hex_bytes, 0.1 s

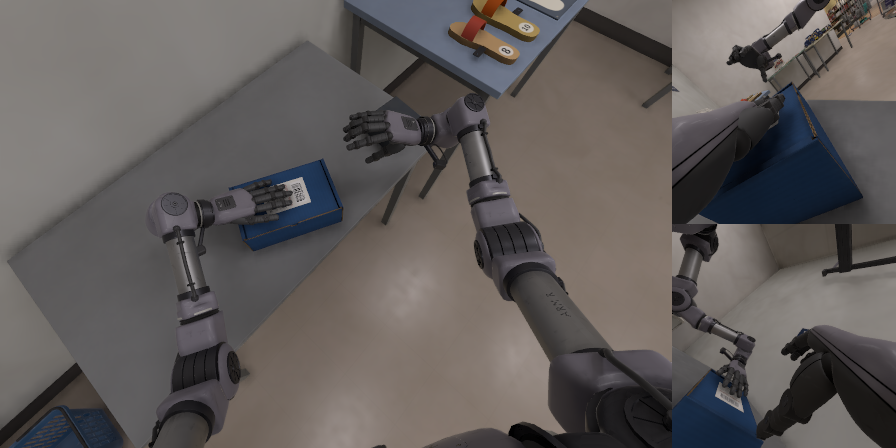R 58 563 400, -86 49 -14, -46 -87 -17, 96, tips 15 -10 124, 25 101 126, 5 104 125, -16 104 122, -39 100 104. L -197 704 288, 31 94 15, -85 34 -41, 29, tips 55 -104 74, 30 -143 97, 5 -153 103, -20 -144 99, -44 -122 86. Base. Camera 758, 0 93 36, 100 0 0

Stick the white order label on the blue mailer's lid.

8008008008008008000008008008008088147FA800800800800800800800800800800809822800800800B24800800800800800800800800800800800800800800800800800800
